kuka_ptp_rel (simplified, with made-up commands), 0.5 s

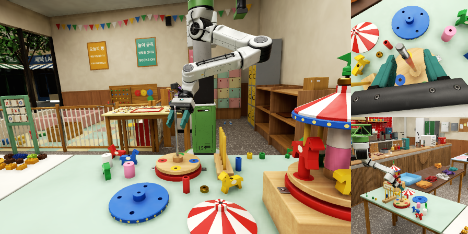R joints -54 69 122 125 -9 -61 104, 736 -110 202, 66 -25 -71, -36 -93 0, 54. Torso joints 607. Base. Camera 1475 7 382, -97 -15 -20, -15 99 -5

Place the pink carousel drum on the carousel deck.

PTP_REL {A1 19.47, A2 -5.77, A3 -20.97, A4 -12.37, A5 -6.40, A6 -25.14, A7 -8.43}
GRIP(62.4)
